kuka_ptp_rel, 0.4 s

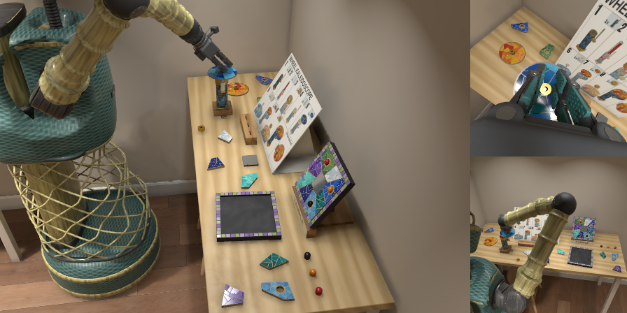R joints 143 22 53 128 -102 -40 -94, 630 74 1022, 56 29 -78, 44 -90 -1, 21. Torso joints 524. Camera 607 -1490 1808, 3 78 -62, 100 -4 0

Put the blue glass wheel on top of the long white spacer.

PTP_REL {A1 -2.48, A2 -0.93, A3 -1.15, A4 1.04, A5 -6.17, A6 -0.06, A7 5.09}
GRIP(0.0)
